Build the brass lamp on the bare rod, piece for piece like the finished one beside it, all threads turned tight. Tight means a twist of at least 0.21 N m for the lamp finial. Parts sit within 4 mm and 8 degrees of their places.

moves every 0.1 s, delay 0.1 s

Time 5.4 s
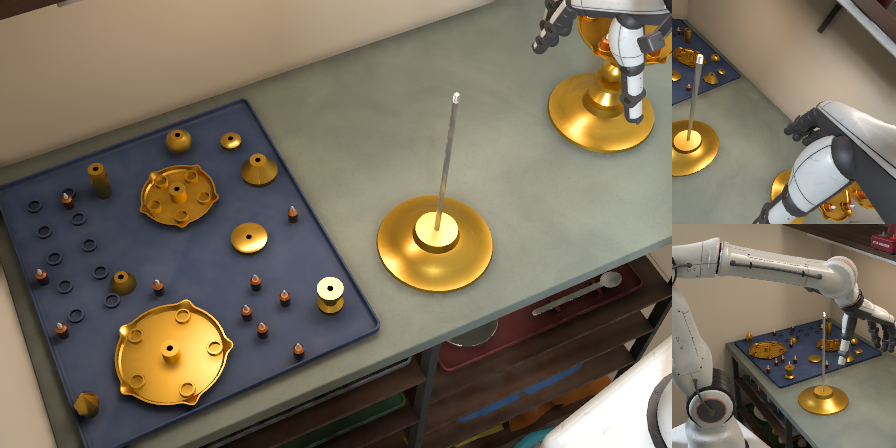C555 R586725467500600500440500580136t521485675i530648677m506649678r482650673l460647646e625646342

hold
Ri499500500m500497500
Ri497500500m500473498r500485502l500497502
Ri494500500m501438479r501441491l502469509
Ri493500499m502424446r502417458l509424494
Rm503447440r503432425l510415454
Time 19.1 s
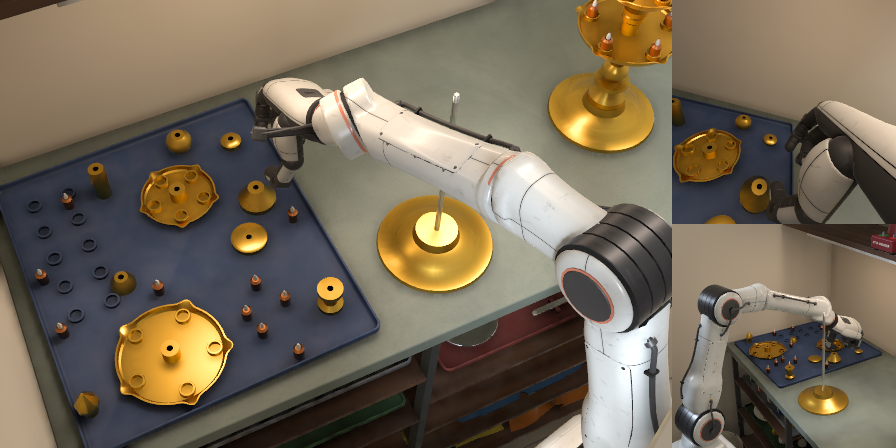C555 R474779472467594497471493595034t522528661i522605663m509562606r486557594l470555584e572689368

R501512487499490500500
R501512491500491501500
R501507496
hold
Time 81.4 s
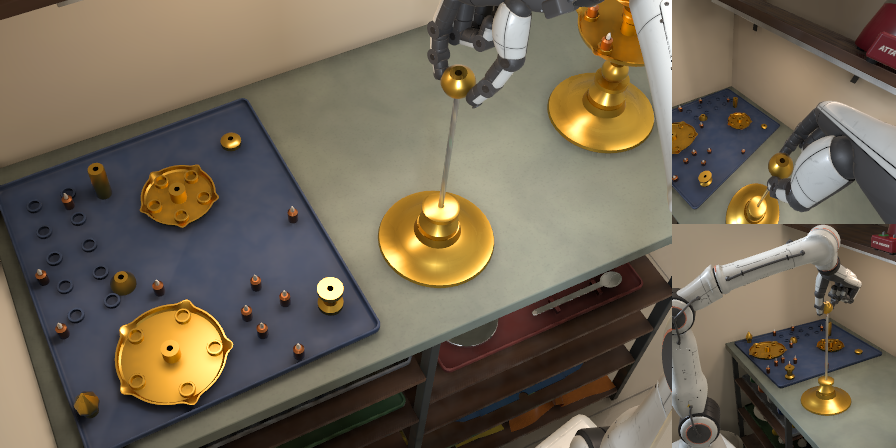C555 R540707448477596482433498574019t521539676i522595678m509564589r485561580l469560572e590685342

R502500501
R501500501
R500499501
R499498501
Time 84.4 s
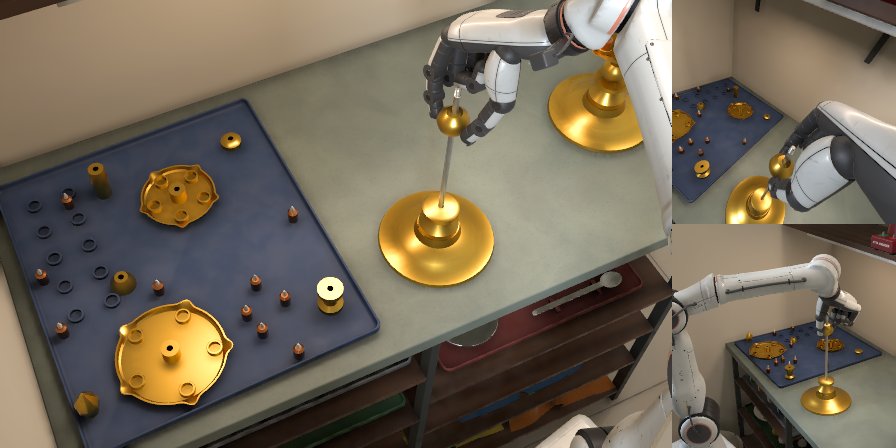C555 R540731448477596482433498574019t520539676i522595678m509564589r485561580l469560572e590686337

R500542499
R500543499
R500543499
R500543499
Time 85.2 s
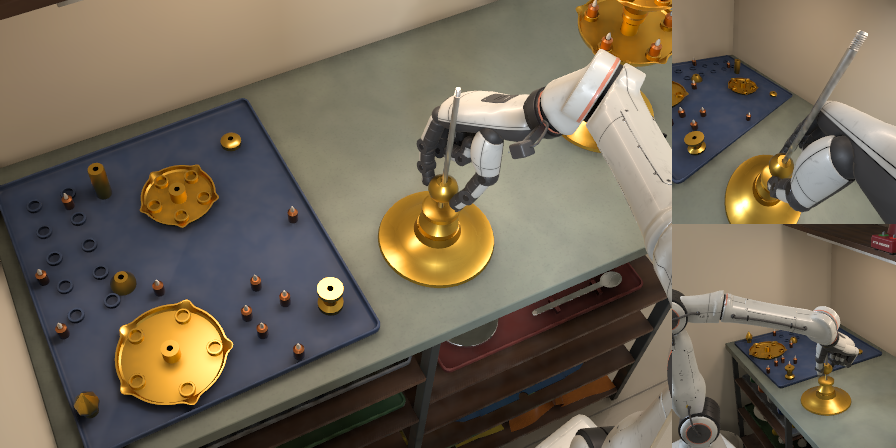C555 R540766448477595482433498574019t521539676i521595678m509564589r485561580l469560572e590686338

R500509499
hold
R500500499
hold
Rt502514497i503486497
Rt501505499i501495499
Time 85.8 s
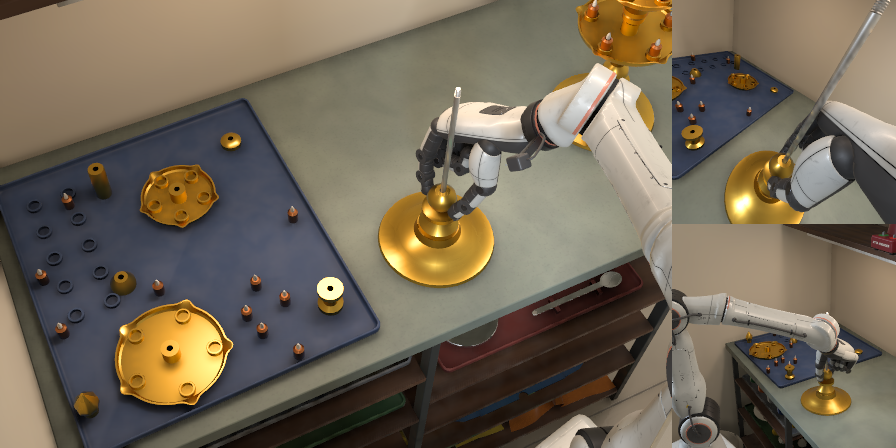C555 R540768448477596482433497574019t521539676i521595678m509564589r485561580l469560572e590686338

Rt500499500i500501500
R499500499t500499500
Rt501498500i500501500
Rt501498500i500502500
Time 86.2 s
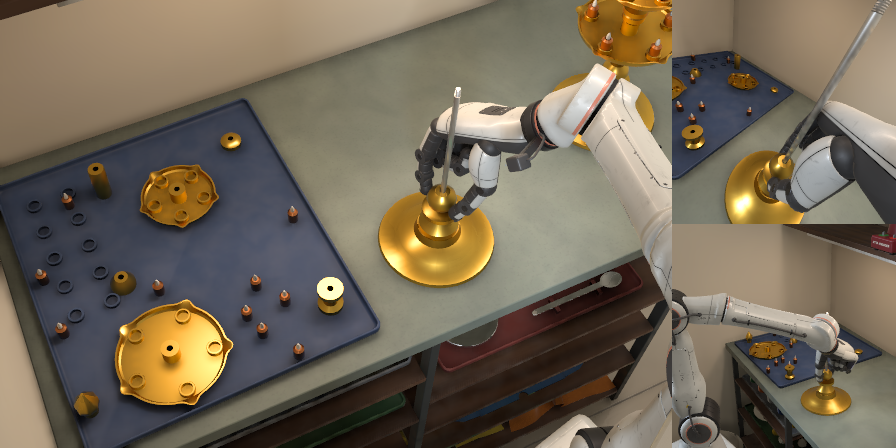C555 R540768448477596482433498574023t521536676i521598678m509564589r485561580l469560572e590686338

Rt501497500i500504500
Rt500497500
R501500500m500499503r500499502l500499502
Rm500499508l501497504
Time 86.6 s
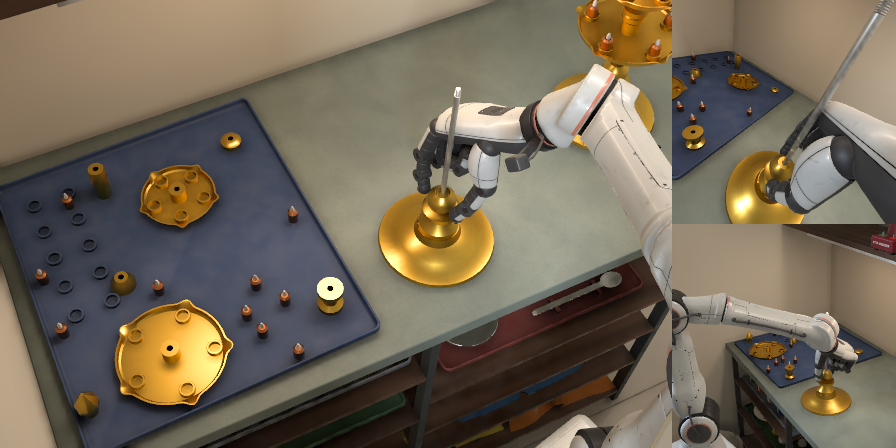C555 R540768448477596482433498574028t522533676i521601678m509563589r485560580l469559573e590686338

R501498501t500502500i501496499m499498516r501497514l501496512
R504490503t500504500i501494499r501498512l501497510
R507481506t500501500i500497500m500500508r500499509
R506472509t500503499i500496499m500501502r499500502
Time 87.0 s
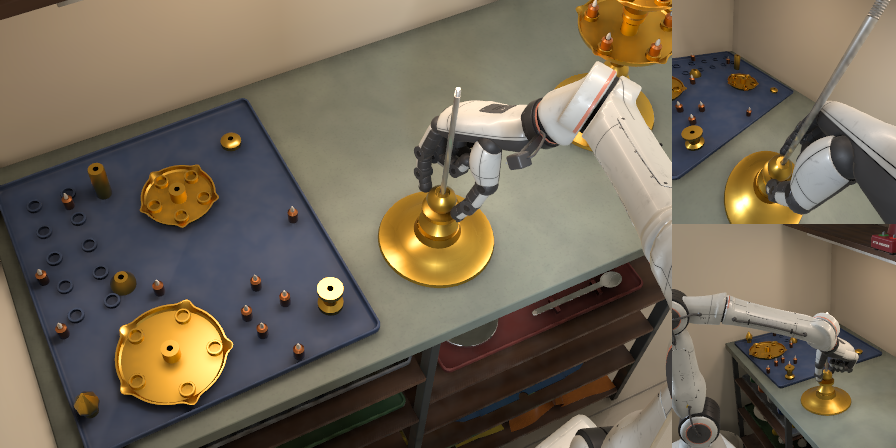C555 R541766449477596482433498574022t522536676i522598678m509561604r486557593l469555584e590686338

R503470512t500511498i501489498m500501497r499500497l501501497
R496474515t500501500i500498500m500501500r500499500l501500500
R487482518t500504499i500495499m500500498r500500498l501500498
R474491520t500494501i499506501m500500503r500500502l500500502
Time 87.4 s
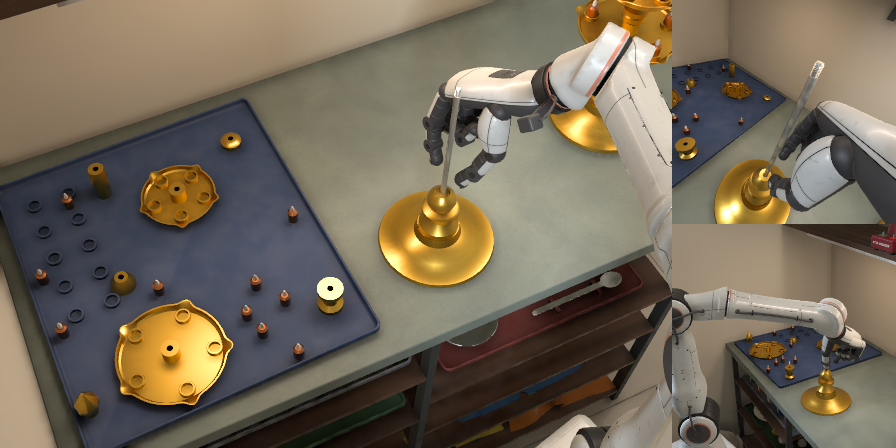C555 R541754455477596482433498574015t522541675i522593677m509562604r486557592l470555583e590685344

R464496522m500500502
R458499524
R456501525501501501500
R455502525
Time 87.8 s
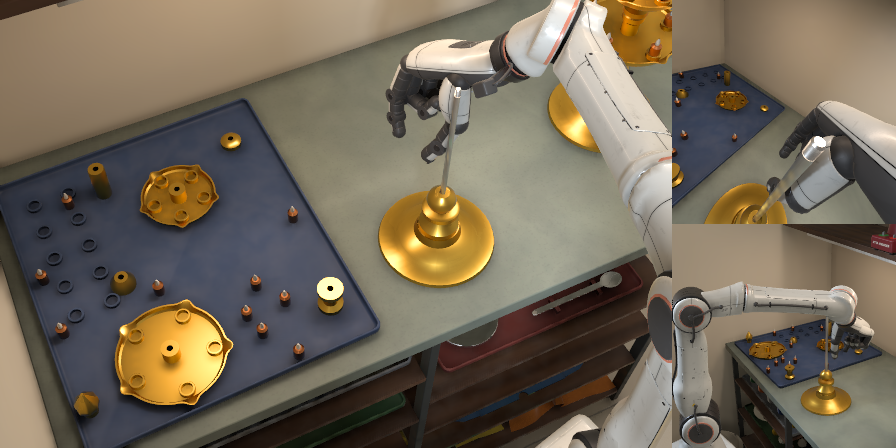C555 R525753465478596481433499574021t522536676i522597678m509562605r486557594l469556585e587686357

R455502524501501501500
R454502522
R452503519
R450503516
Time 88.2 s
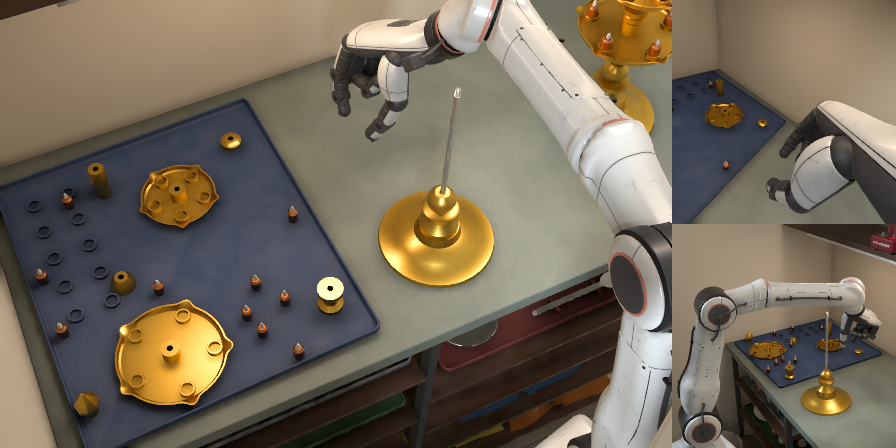C555 R505754475478596481433500574022t522536676i522597678m509562606r486557594l469556585e580689371

R450503514
R451503510502502502500
R449503507
R449503503
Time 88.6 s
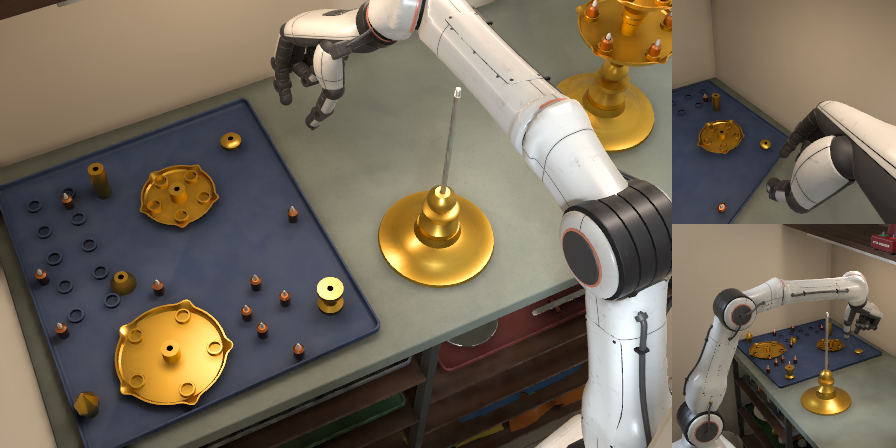C555 R480756481478596482434499575022t522536676i522597678m509562606r486557594l469556585e570694381

R449504500
R448505497
R449505495501501501500
R449505494
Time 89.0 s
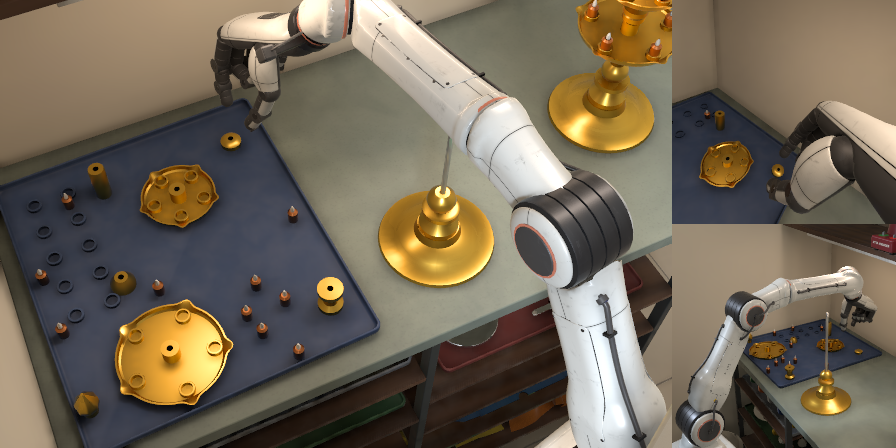C555 R457759481478596482434499575022t522536676i522597678m509562606r486557594l469556585e559701387

R449505493
R449505493
R449505493
R451505494500501502500
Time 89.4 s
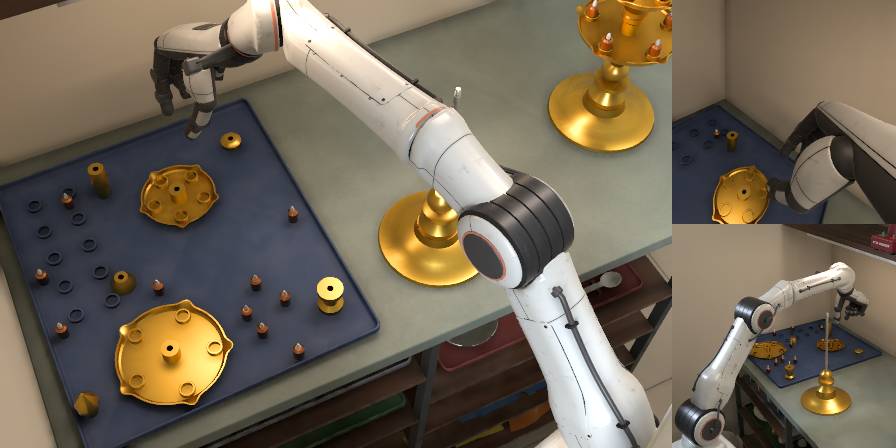C555 R438761479478596482435499576022t522536676i522597678m509562606r486557594l469556585e545712392

R455505494
R463510494
R472514494
R482517494
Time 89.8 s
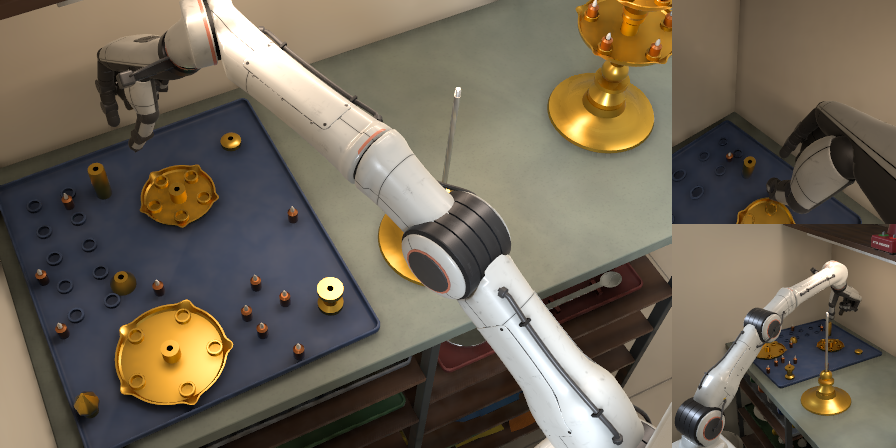C555 R419765476477596482435499576022t522536676i522597678m509562606r486557594l469556585e533726396

R490517494
R497510497
R500502500
hold
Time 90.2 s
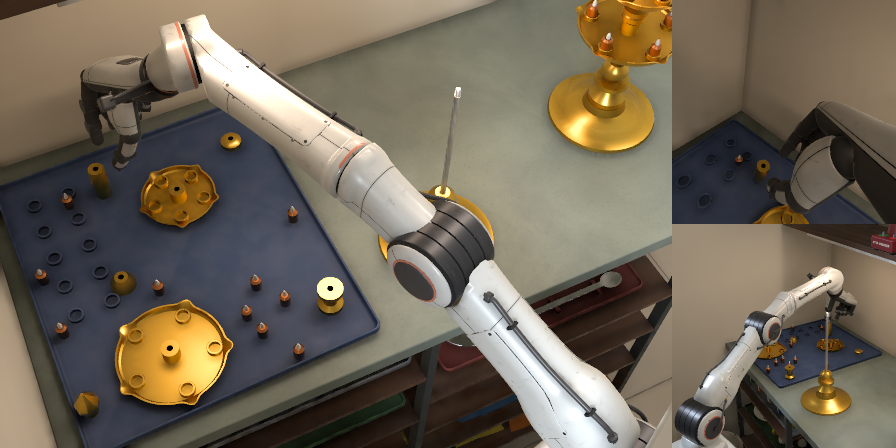C555 R415771474477596482435498576022t522536676i522597678m509562606r486557594l469556585e532726395

hold
hold
R502499499
R499501497
R494505494
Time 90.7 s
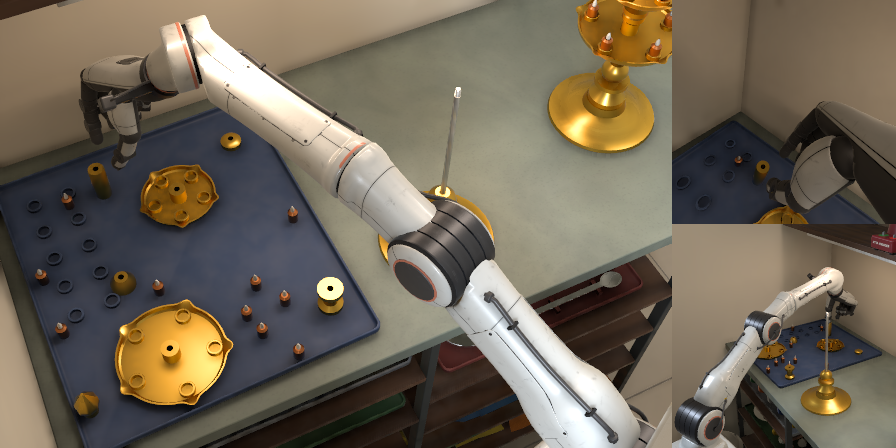C555 R415771474476596482435498576022t522536676i522597678m509562606r486557594l469556585e532726395

R491510492501501500500
R492515492
R494519494500500500500
R496524496
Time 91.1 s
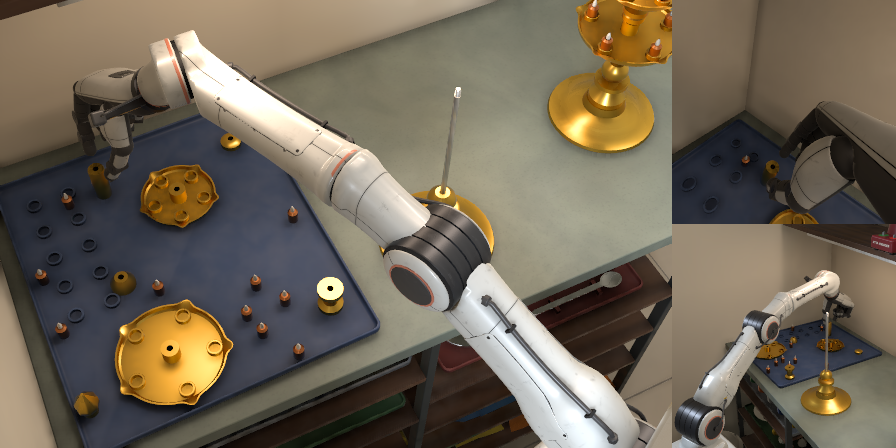C555 R411777471476596483436498577022t522536676i522597678m509562606r486557594l469556585e531726394

R497524496
R498518497
R499511498
hold
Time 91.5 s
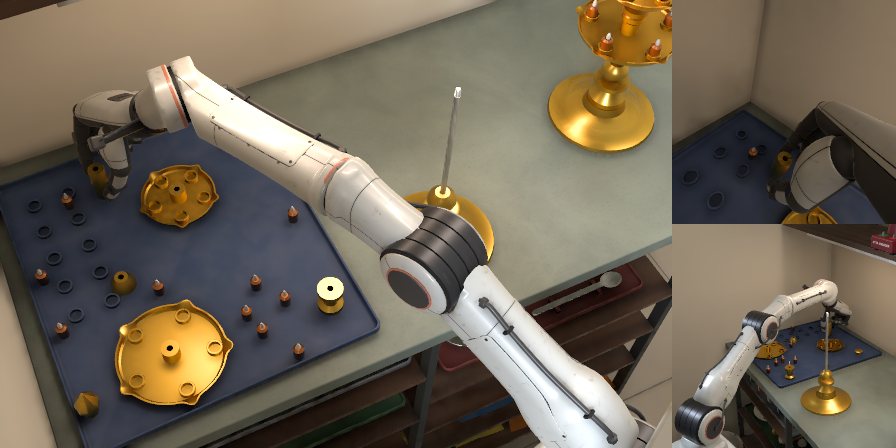C555 R409787470477596483436498577022t522536676i522597678m509562606r486557594l469556585e530727393

hold
hold
Rt500504500i500497500
hold
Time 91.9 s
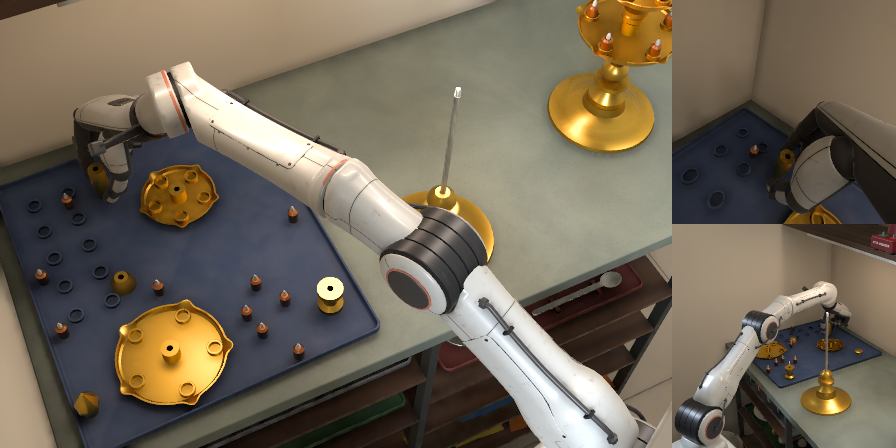C555 R409787470476596483436498577021t522537676i522596678m509562606r486557594l469556585e530726393

Ri500496500
Rt499503500i499496500
hold
Rt500503500i500496500
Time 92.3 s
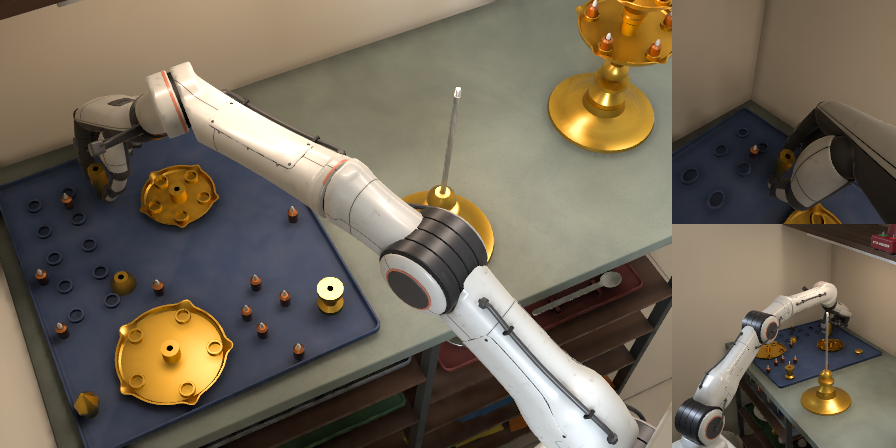C555 R409787470476596483436498577014t521541676i521592678m509562605r486557594l469556585e530726393

Rt500503500i500495500
hold
Rt500503500i501495500
Rt500501500i500497499
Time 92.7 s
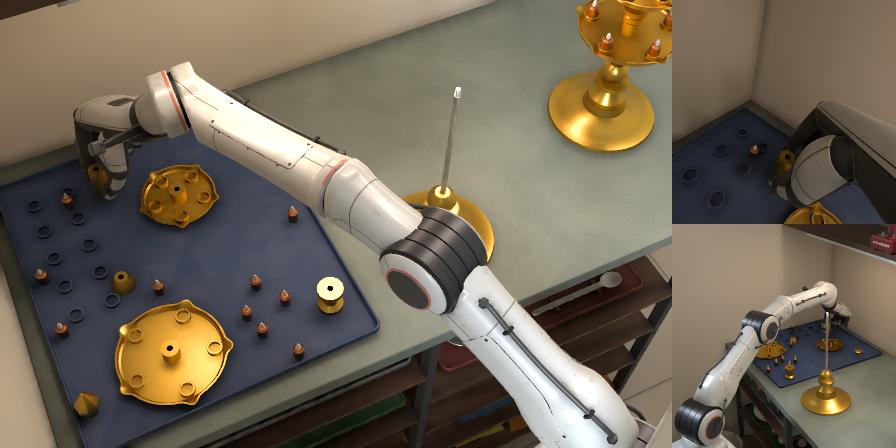C555 R409787470476596483436498577010t521544676i522588678m509562605r486557594l469556585e530726393

Rt500506499i501493498m500500497r500500497l501500498
Rt501510497i501490497m500499495r500500496l501501496
Rt501511497r500500496
Rt501512497i502489497m500500495r500500496l501501496
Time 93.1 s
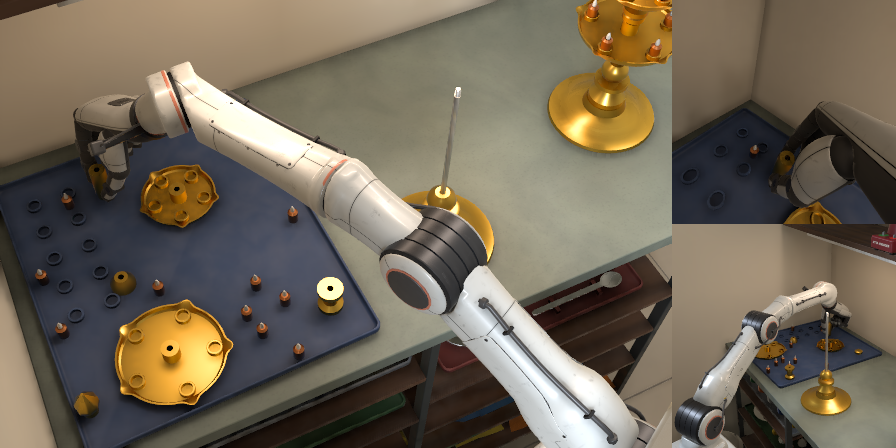C555 R409787470477596483436498577008t522545676i522586678m509562601r486557590l470556581e530726393

Rm500500495r500500496l501501497
Ri502488497r500501496l501501497
Rt501512497m500500496r500501496l500501497
Ri502487496m500500496r500501496l500501497
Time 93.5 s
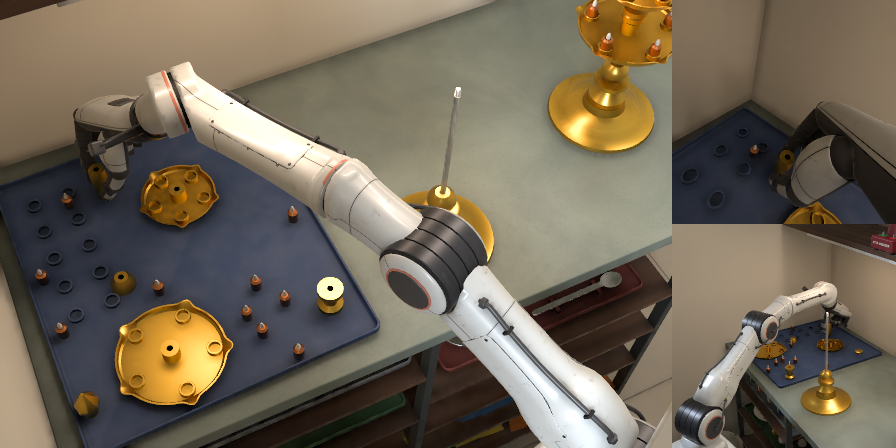C555 R409787470476596483436498577007t522545676i522586678m509562597r486558586l470558578e530726393

Rt501513497m500500496r500501496l500501497
Rm500500496r500501496l500501497
Rt501514496m500501497r499501497l500501497
R503498500i501487496m500501497r499502498
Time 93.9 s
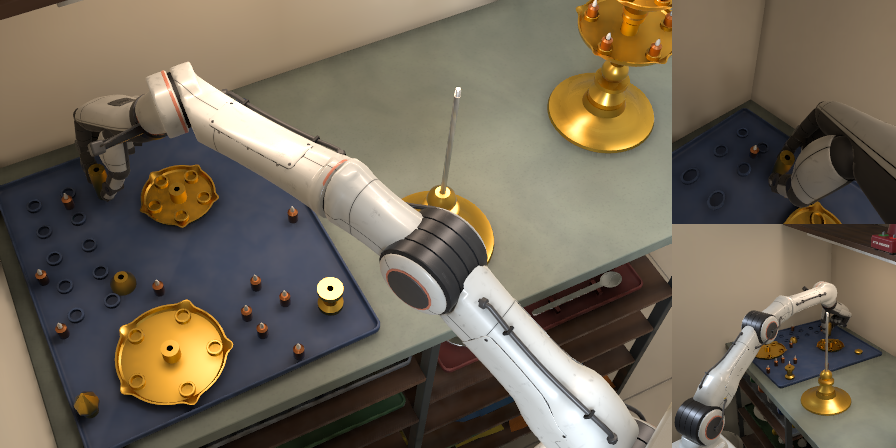C555 R409787470476596483436498577008t522545676i523586678m509562591r486559581l469559573e530726393

Rt502515496i502486496m500502498
Ri502486495r500502499
Ri502485495
Rt501516495
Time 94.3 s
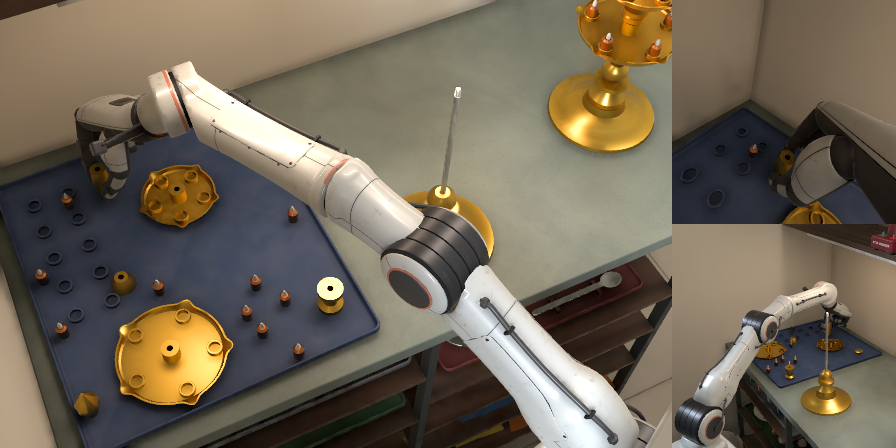C555 R410787470476596483436498577008t522545676i522586678m510564589r486561579l469560572e531726393

R501496500i502484495
R501487500t501517495
R503476499
R510467499t502518495i503482494
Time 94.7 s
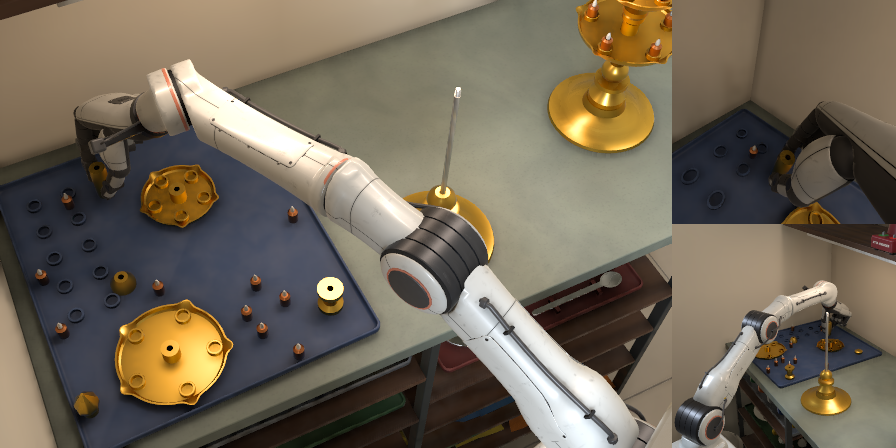C555 R410784470476596483436498577008t522545676i522586678m510564589r486561579l469560572e531726393

R518464498t502519494
R529465497
R538468497
R544469497
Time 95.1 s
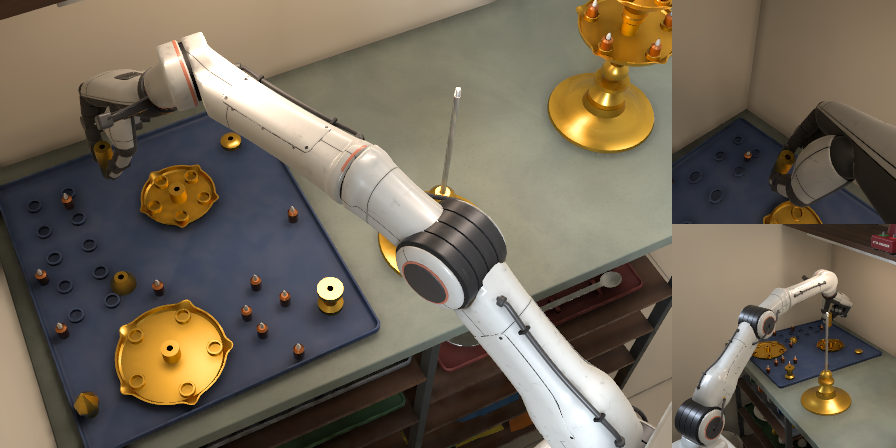C555 R419770469476596483436497577008t522546676i522586678m510564589r486561579l469560572e540713389

R546470495
R547469495500499499500
R546469496
R546470496499499499500
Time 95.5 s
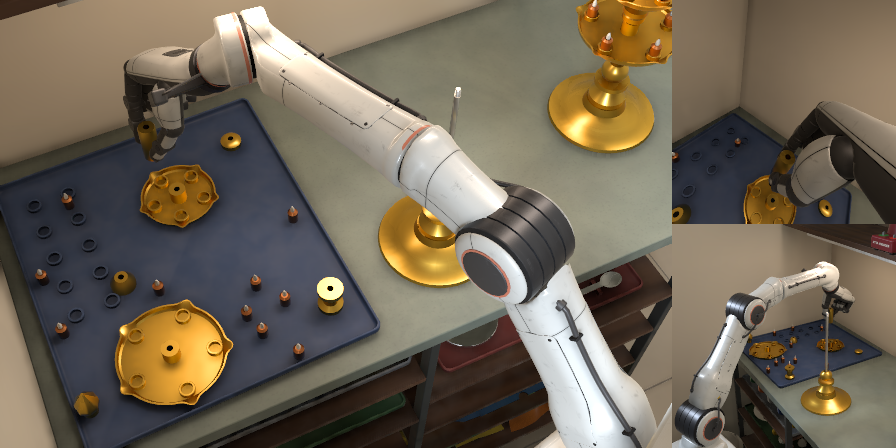C555 R438756467475596484436496576008t522546676i522586678m510564589r486561579l469560572e554700381

R546469496
R546469496
R546469496
R546470496
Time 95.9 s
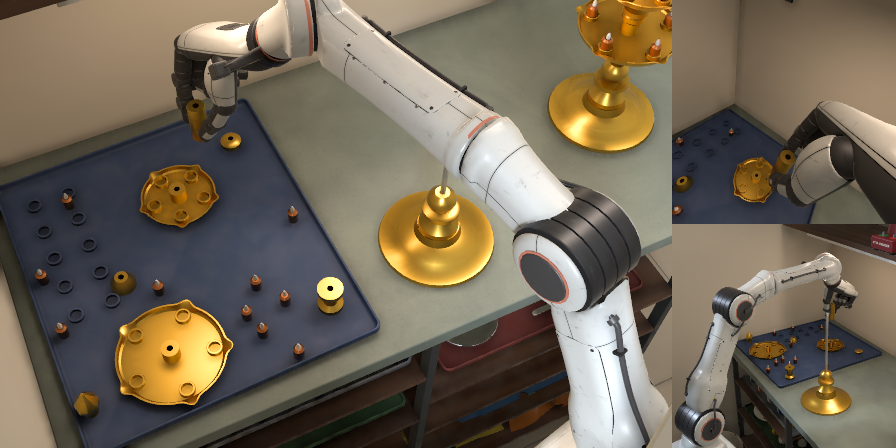C555 R458743465475595483435497576008t522546676i522586678m510564589r486561579l469560572e567692373

R547471496
R548471495
R547473495499498499500
R548474496
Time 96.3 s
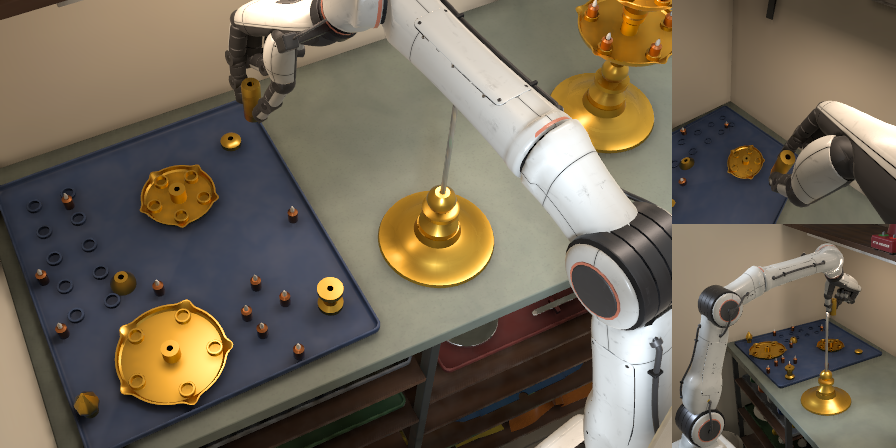C555 R481730463475595483435497576008t522546676i522586678m510564589r486561579l469560572e577688366

R550475496
R550476495
R551477495500499498500
R551478495
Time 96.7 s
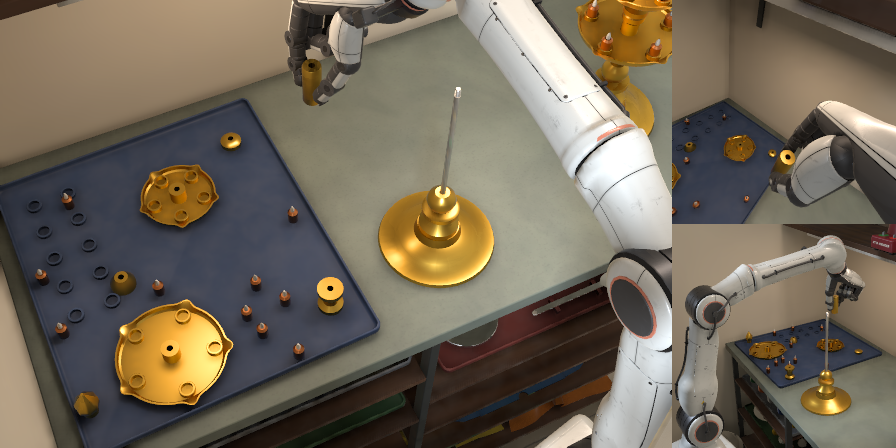C555 R500721461475595483434497575008t522546676i522586678m510564589r486561579l469560572e584686358

R550480495
R551480496
R552480496499499499500
R552481495
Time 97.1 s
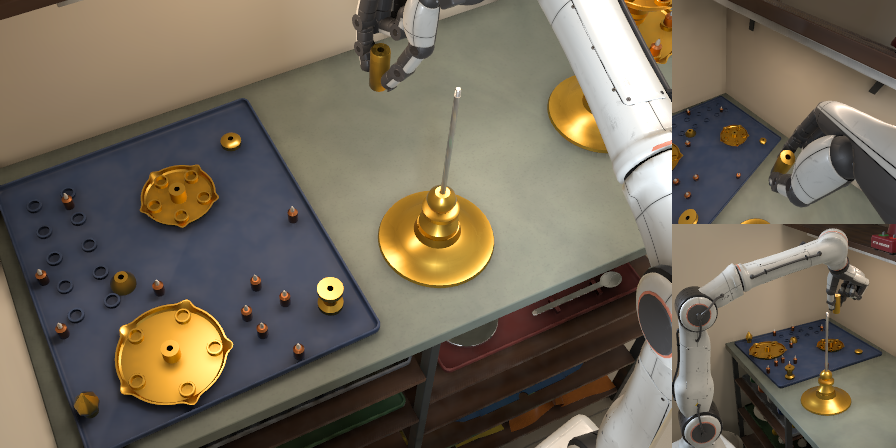C555 R522712459476596483434496575008t522546676i522586678m510564589r486561579l469560572e588685352

R551481495
R550481496
R548482496
R541485496499499498500
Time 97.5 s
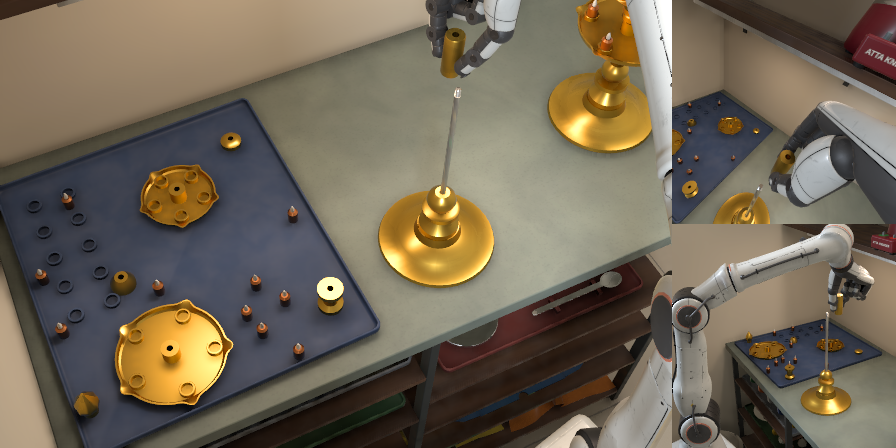C555 R546703457475595483434496575008t522546676i522586678m510564589r486561579l469560572e589685351

R531488496
R516492495
R504496493499499499500
R492500492
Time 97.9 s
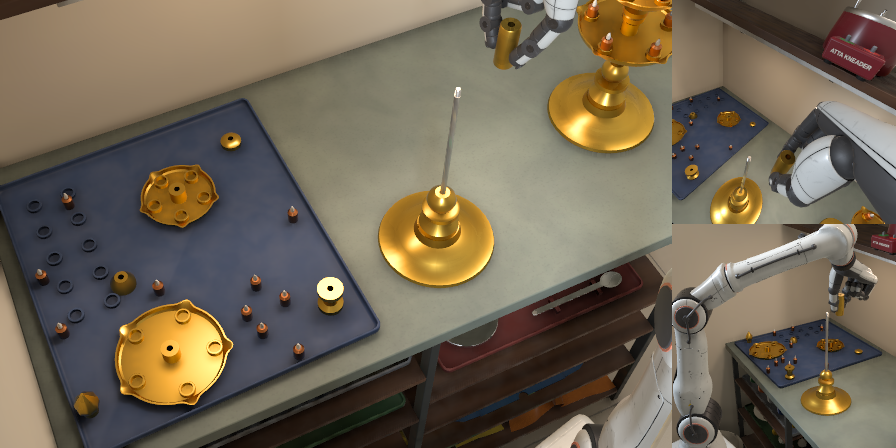C555 R555699454476596483433497574008t522546676i522586678m510564589r486561579l469560572e589685351

R485502492
R488502494
hold
hold
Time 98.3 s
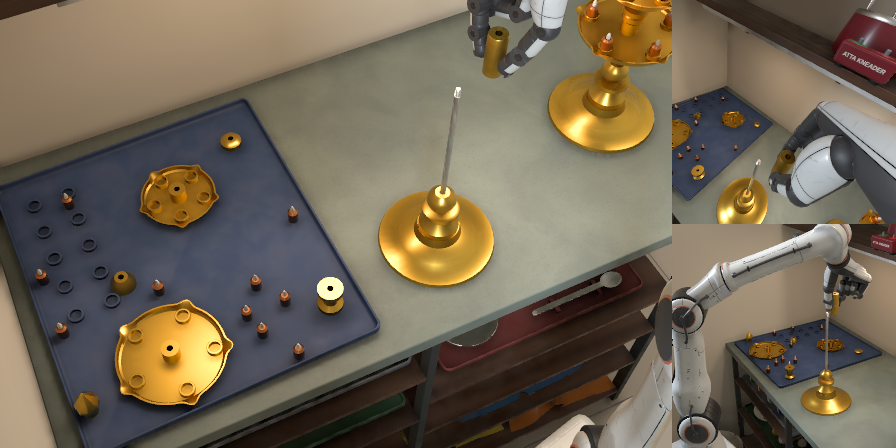C555 R550700452477596482433498574008t522546676i522586678m510564589r486561579l469560572e589685348

hold
hold
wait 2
R499500500
hold
